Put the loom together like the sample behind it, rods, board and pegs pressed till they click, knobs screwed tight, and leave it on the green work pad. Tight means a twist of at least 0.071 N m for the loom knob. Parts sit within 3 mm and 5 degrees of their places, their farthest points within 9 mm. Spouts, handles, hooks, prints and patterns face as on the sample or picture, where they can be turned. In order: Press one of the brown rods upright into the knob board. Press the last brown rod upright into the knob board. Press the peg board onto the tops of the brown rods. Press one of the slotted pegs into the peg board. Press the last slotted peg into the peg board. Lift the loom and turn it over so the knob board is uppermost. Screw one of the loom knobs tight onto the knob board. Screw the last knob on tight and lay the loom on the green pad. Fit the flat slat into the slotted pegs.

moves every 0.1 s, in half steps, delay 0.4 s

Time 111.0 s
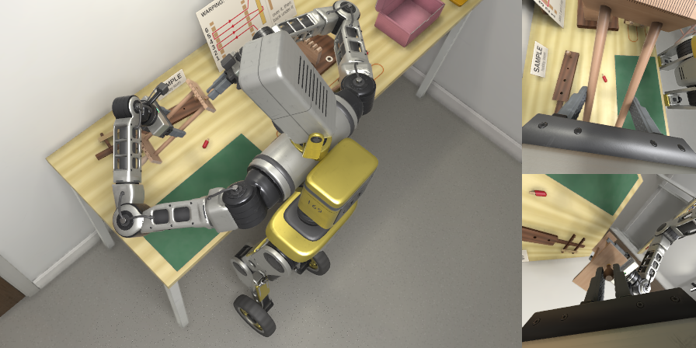C563 R481811469430557456513450414017e578796532 L457836460549582531554500416072e438818376

R499500498416566448500e500502500
R497500499417568450500
R497500499419568449500
R497500499419566449500
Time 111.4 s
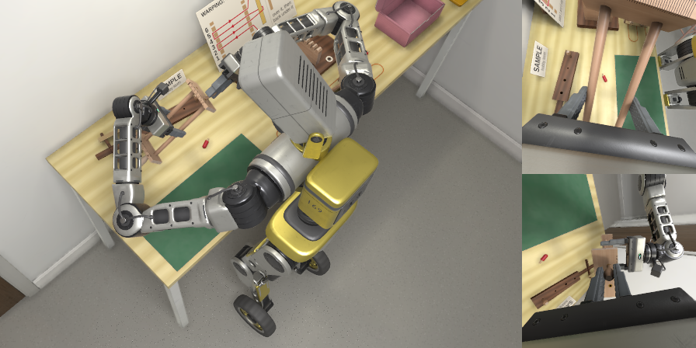C563 R481811469431557456455418464017e578797532 L457836460549582531554500416072e438818376

R498500501419566449500
R500502500416568448500
R499502498416568448500e500502500
R499500498419566449500
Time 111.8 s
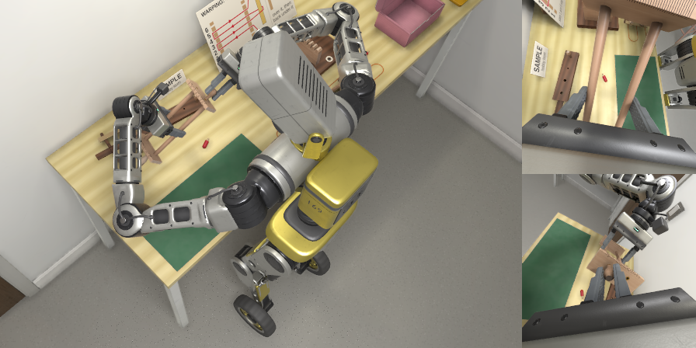C563 R481811469431557456428443540017e578798532 L457836460549582531554500416072e438818376

R497500499419566449500 L500498500
R497500499418566447500
R500500500416566448500
R500500500416566448500
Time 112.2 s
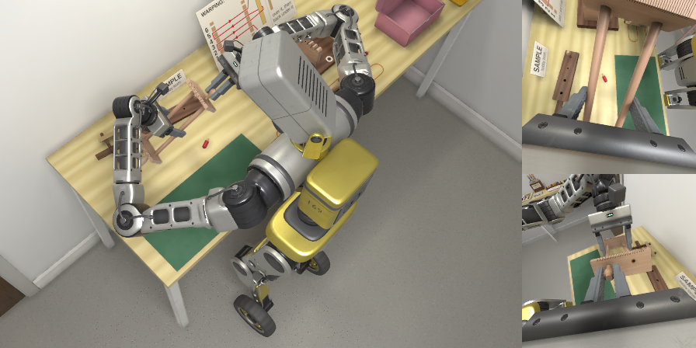C563 R481811469430557456452509587017e577799532 L457836460549582531554500416072e438818376

R502500499416566448500
R502500499418566447500e502504499
R502498499419566449500
R503498501419566449500
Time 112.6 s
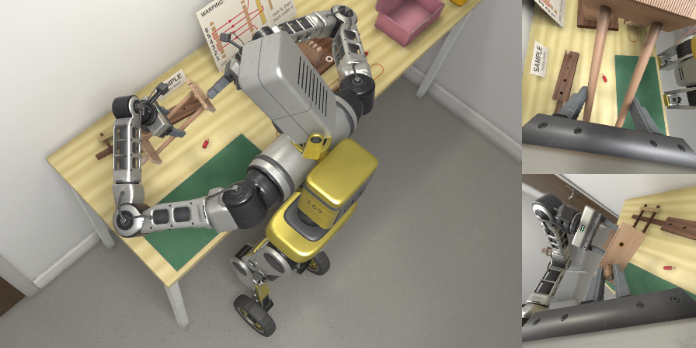C563 R481811469431557456509568573017e577800532 L457836460549582531554500416072e438818376

R503498503416566448500
R503496503419564449500e504498500 L499500498500500500500
R505496502435554458500
R503496501453538471500 L497500499
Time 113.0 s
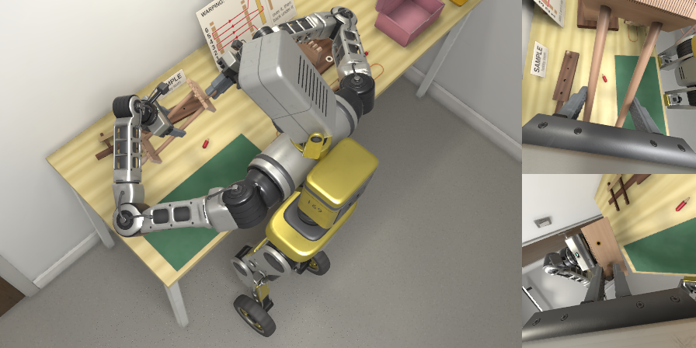C563 R482811469431557456560579508017e577802531 L457836460548582531554500416072e438818376

R503498501475520484500
R503498501492508495500
hold
hold
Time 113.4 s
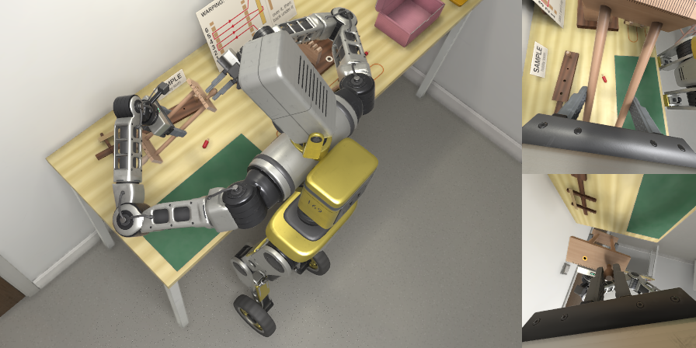C563 R482811469431557455570540441017e577802531 L458836460549582531554500416072e438818377

hold
hold
hold
hold
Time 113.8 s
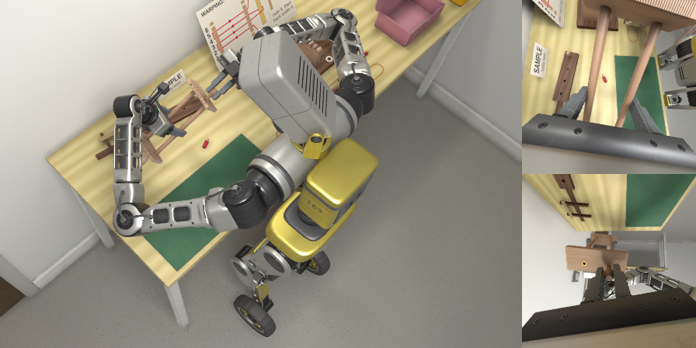C563 R482811469430557456567527431017e577803531 L458836460549582531554500416072e438818377

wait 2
R500500500517486511510
R497502499539470524509
R497500499561450537500
R500500500576438548500
R500500500582432553500
R500500500584432554500e503492501
R500500500584432554500
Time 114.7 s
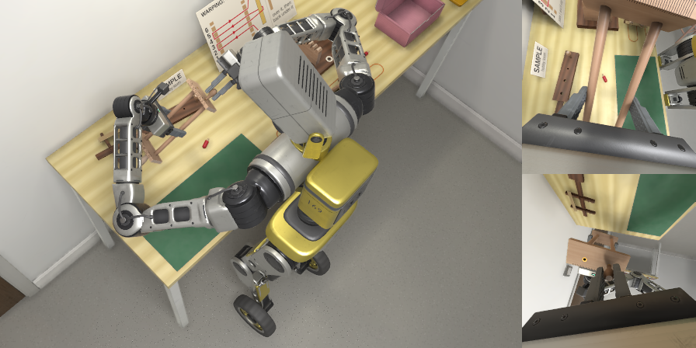C563 R482811469430557456571547448017e577803531 L457836460549582531554500416072e438818377

R500500500584432554500
R500500500584430554500
R500500500584430554500e503490503
R500500500584432554500
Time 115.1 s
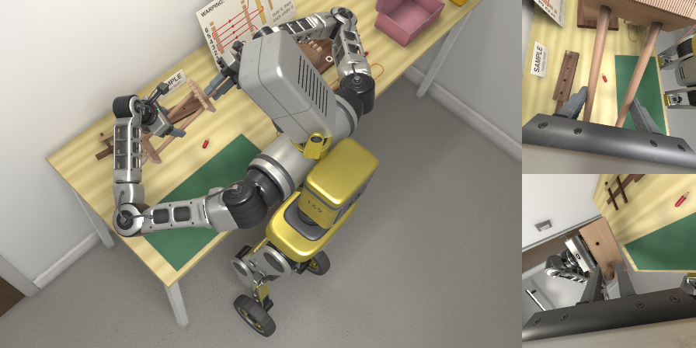C563 R481811469431557456553582522026e577802531 L457836460548582531554500416072e438818376

R500500500585432556500
R500500500584430554500
R500500500584430554500
R500500500584432554500e503490501
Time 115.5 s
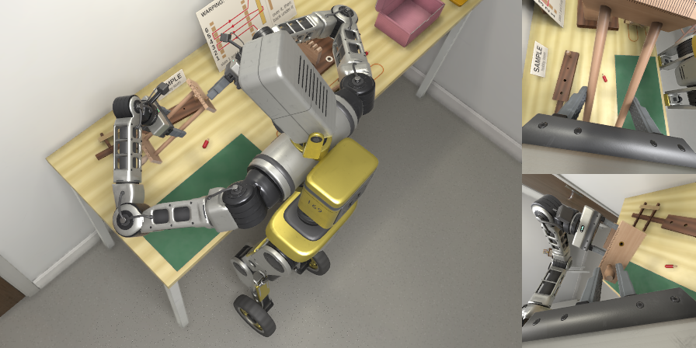C563 R481811469431557455495558582026e577800532 L457836460548582531554500416072e438818376

R500500500584432554500
R500500500584432554500
R500500500584430554500
R500500500584430554500
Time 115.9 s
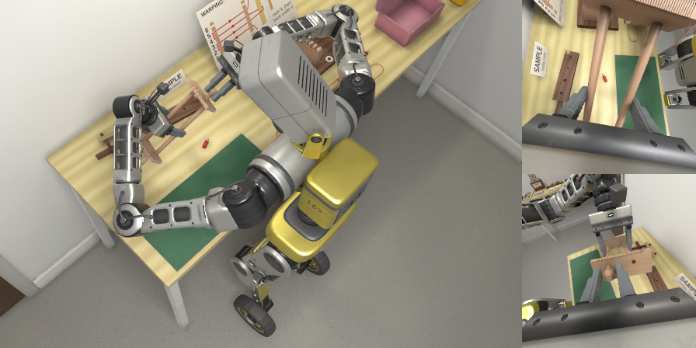C563 R481811469431556455440490580026e577799532 L457836460548582531554500416072e438818377

R500500500584432554500
R502500499584432554500e503490501
R502500499582434553500
R500500500567444543500
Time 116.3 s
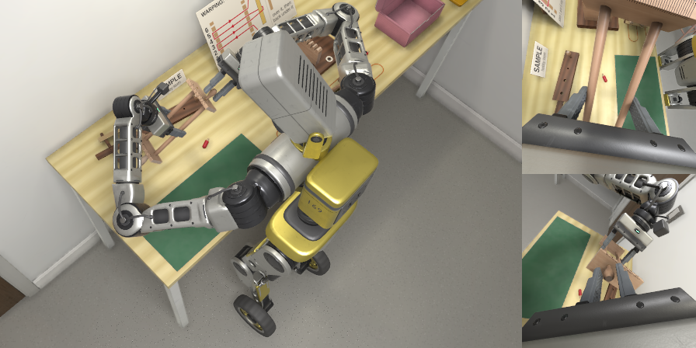C563 R481811469431557455431430518026e578798532 L457836460548582531554500416072e438818376

R500500500547462529482
R500500500510492505500
R500500500474522482500
R500500500442546464500
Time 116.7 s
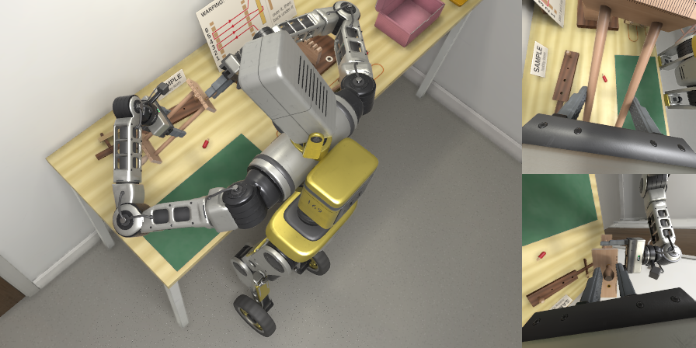C563 R482811469430556456471421445026e578797532 L457836460548582531554500416072e438818376

R500500500424562452500
R500500500418568447500e497500499
R500500500416568446500
R500500500416568446500
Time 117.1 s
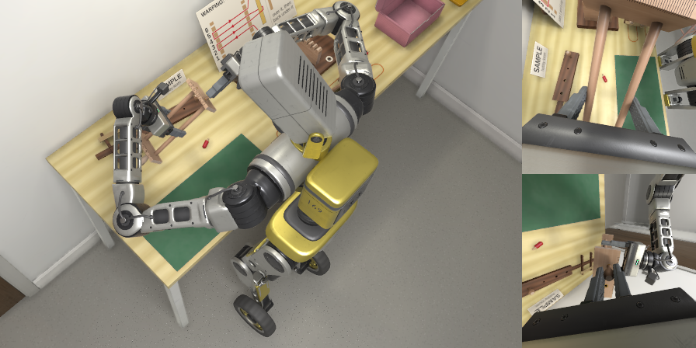C563 R481811469431557456470421447017e578797532 L457836460549582531554500416072e438818376

R500500500416568446500
R502500499416568446500e500500500
R502500499416570446500
R502498499416570446500
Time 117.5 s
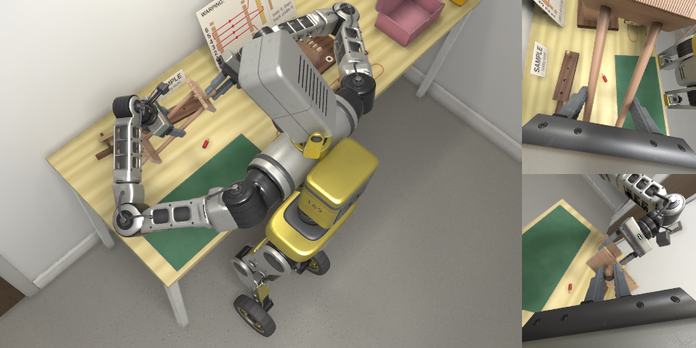C563 R481811469431557456430431521017e578798532 L457836460548582531554500416072e438818376

R500498500414568447500
R500500500414568447500
R500500500414568447500
R502500499416568446500e503500501
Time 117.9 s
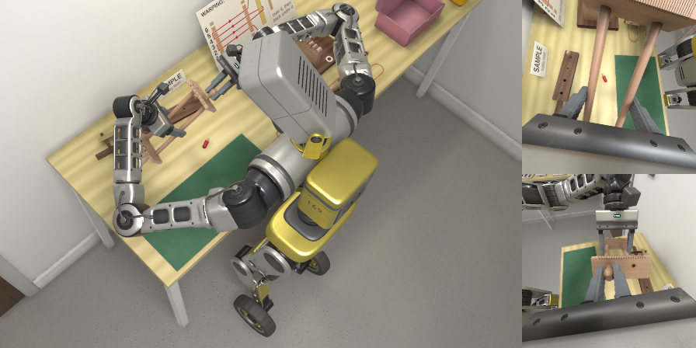C563 R482811469430557456442492581017e578798532 L457836460548582531554500416072e438818377

R501498497416568446500
R499498498414568447500
R500498500414568447500
R500500500414568447500
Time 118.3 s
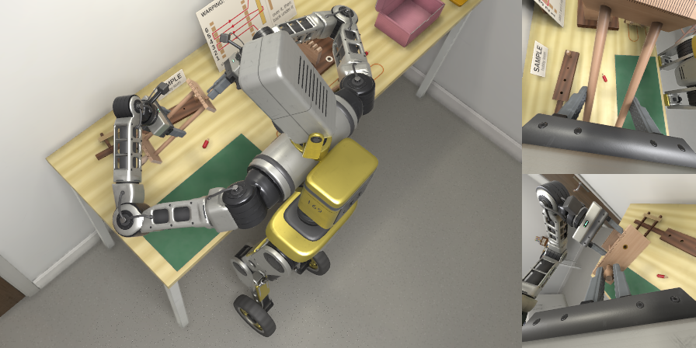C563 R481811469430557456497559581017e577800532 L457836460548582531554500416072e438818377

R500500500416570446500
R500500500416570446500
R500500500419566449500e502502499
R500500500433554459500
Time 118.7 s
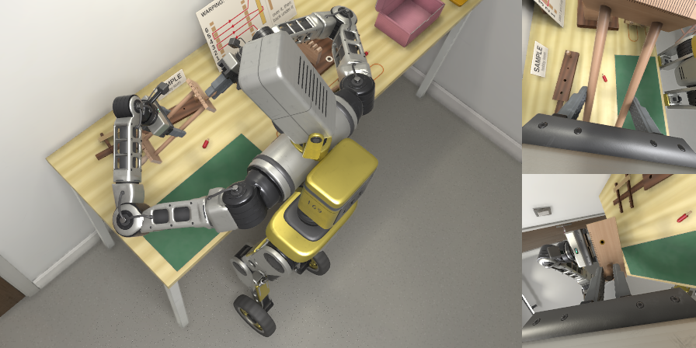C563 R481811469431557456554581520017e577801532 L457836460548582531554500416072e438818377

R502498499450540470500
R500500500472522483500
hold
hold
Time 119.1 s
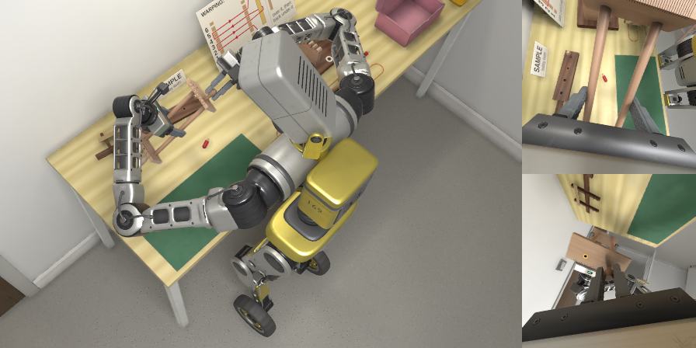C563 R481811469431557456572545447017e576803531 L457836460548582531554500416072e438818377

hold
hold
hold
hold
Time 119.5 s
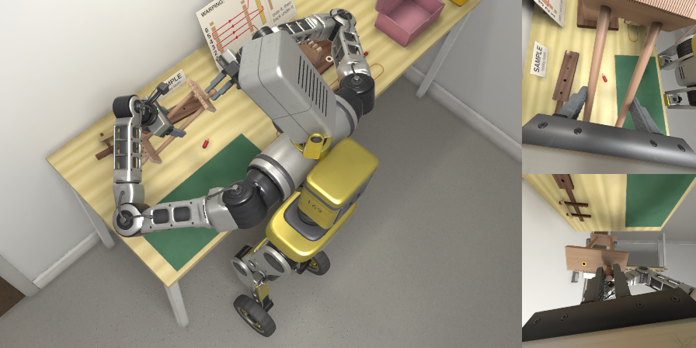C563 R481811469431557455567527431017e576803531 L457836460548582531554500416072e438818377

hold
R502498499517488511510
R502498499537470525509
R500500500559452538500
R500502500576440548500
R500500500582432553500
R500500500584430554500e503486503
R500500500584432554500
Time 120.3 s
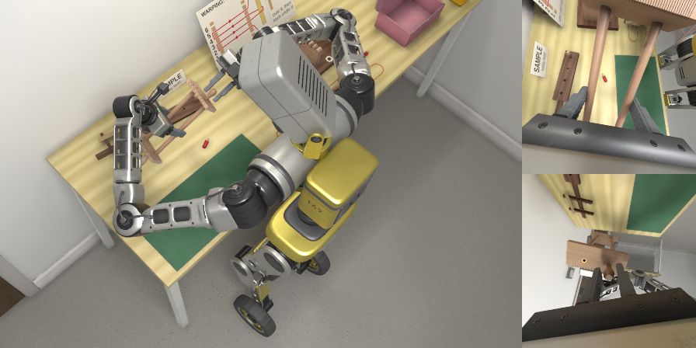C563 R482811469431557456571542443025e577803531 L457836460548582531554500416072e438818377

R500498500584432554500
R500498500584432554500
R500500500584430554500
R500500500584430554500
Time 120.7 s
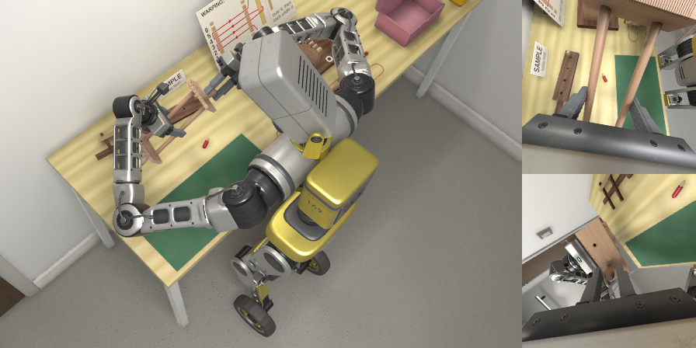C563 R481811469431557455558581513026e577801532 L457836460548582531554500416072e438818377

R501500502584432554500e505492502
R501500502585432556500
R500500500584430554500
R499500498584430554500
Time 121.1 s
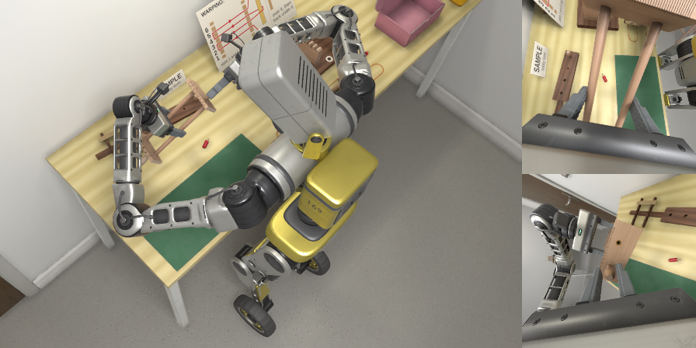C563 R482811469431557456503564577026e577800532 L457836460548582531554500416072e438818377

R500500500584432554500e505492502
R502500499584432554500
R500500500584430554500
R500500500584430554500
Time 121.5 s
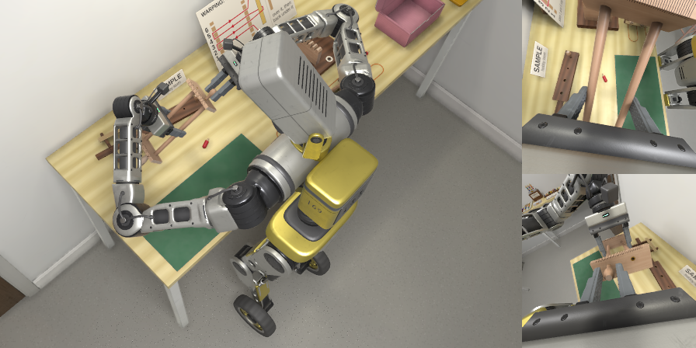C563 R482811469431557456446499584026e578799532 L457836460548582531554500416072e438818377

R500500500584432554500
R500500500584432554500e503490501
R500500500582434553500
R500500500567444543500
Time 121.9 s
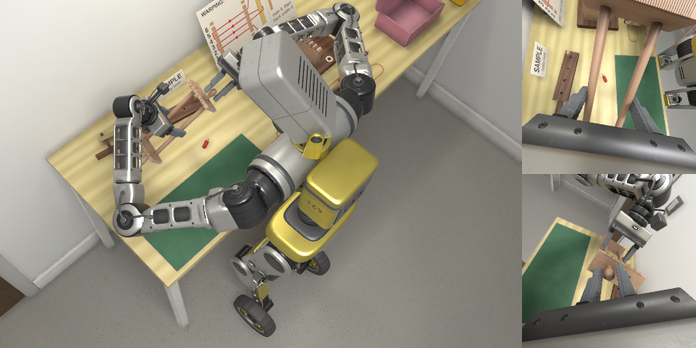C563 R482811469431557456429435528026e578798532 L457836460548582531554500416072e438818377

R502502499547462529482
R500500500510492505500
R500500500474522482500
R500500500444546464500
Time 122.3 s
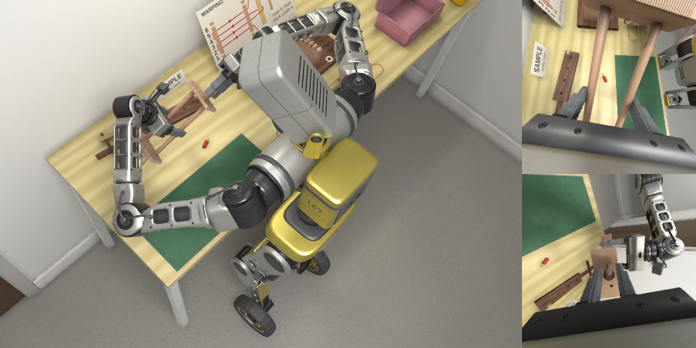C563 R481811469430556456465419452026e578796532 L457836460548582531554500416072e438818377

R500500500424562452500
R500500500416568448500e503500501
R500500500416568446500
R500498500416568446500
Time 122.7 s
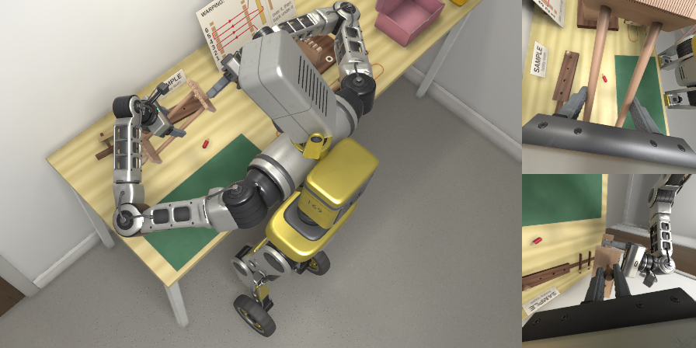C563 R481811469431557456475423441016e578797532 L457836460549582531554500416072e438818376

R500498500416568446500
R502500499416568446500
R502500499416570446500
R499500498416570446500
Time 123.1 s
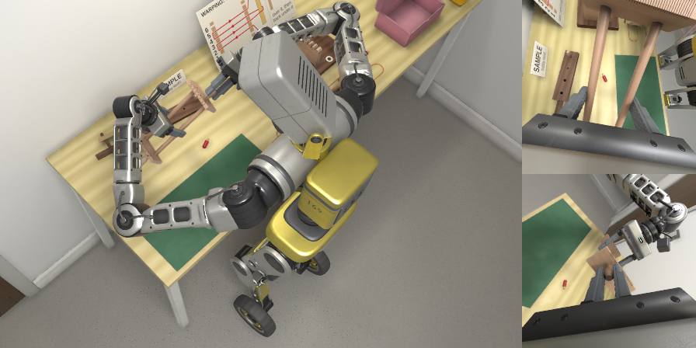C563 R481811469431557456433426511016e578797532 L457836460548582531554500416072e438818377

R500500500414568447500e502504499
R500500500414568447500
R502500499416568446500
R502500499416568446500
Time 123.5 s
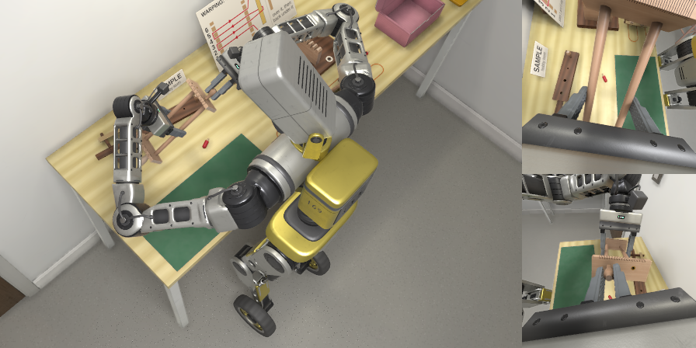C563 R482811469430557456438483576016e578799532 L457836460548582531554500416072e438818377

R500500500414568447500
R500498500414568447500e499504498
R499498498414568447500
R501500497414568447500
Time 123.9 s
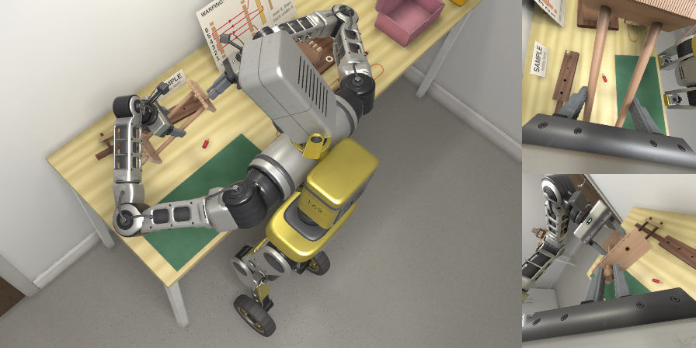C563 R482811469430557456489552585016e577800532 L457836460548582531554500416072e438818377

R500500500414570447500
R500498500416570446500e498500501
R500498500419566449500
R500498500433554459500
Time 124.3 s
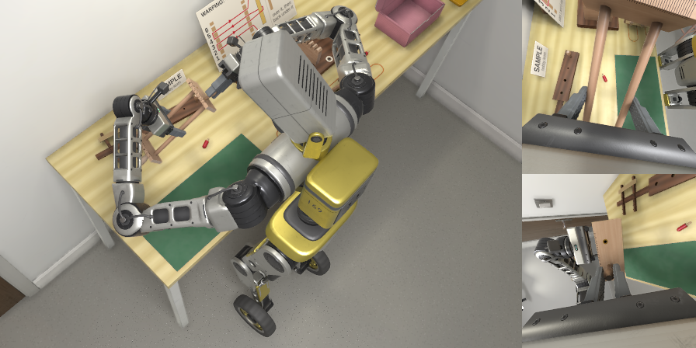C563 R481811469431557456549582530016e577801532 L457836460548582531554500416072e438818377

R500498500450540470500
R500500500473522485500
hold
hold
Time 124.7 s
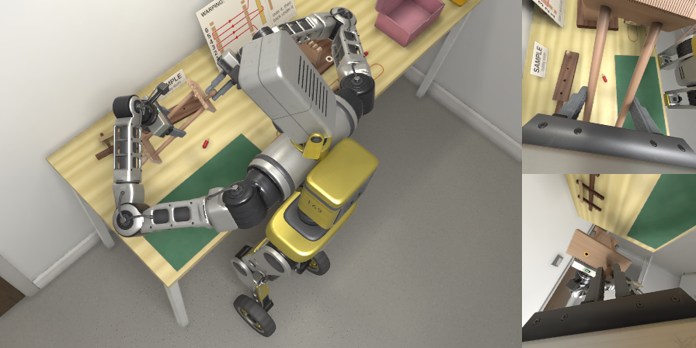C563 R481811469431557456572551453016e577802531 L457836460549582531554500416072e438818377

R500498500500500500500
hold
hold
hold
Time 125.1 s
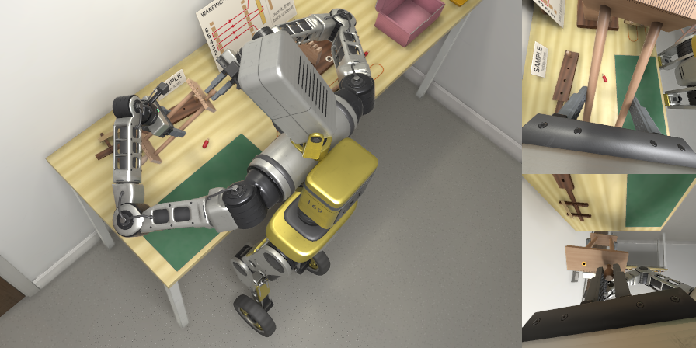C563 R481811469431557456567528431016e576803531 L457836460548582531554500416072e438818377

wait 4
R500500500517486511510
R500500500537470525509
R503500501559452538500
R503500501576440548500e508490503
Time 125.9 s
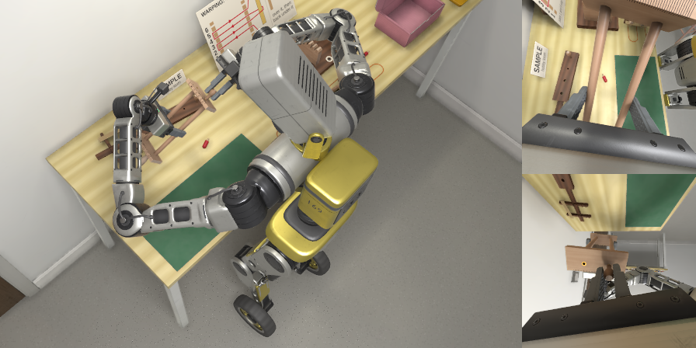C563 R481811469431557455567528431016e576803531 L457836460549582531554500416072e438818377

R500500500582434553500
R500500500584432554500
R500500500584430554500
R500500500584430554500
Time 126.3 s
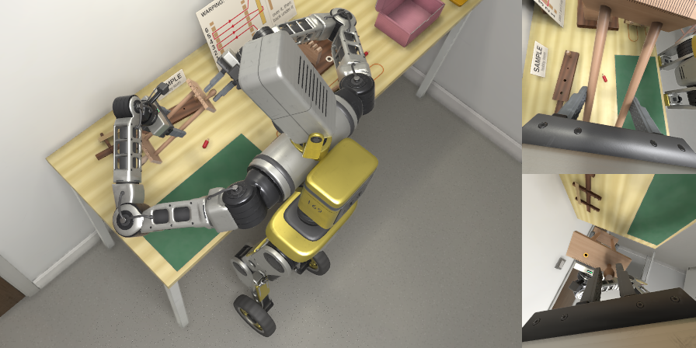C563 R482811469431557456572559464025e577803531 L457836460548582531554500416072e438818377

R500500500584432554500e503490501
R500500500584432554500
R500500500584432554500
R500500500584430554500
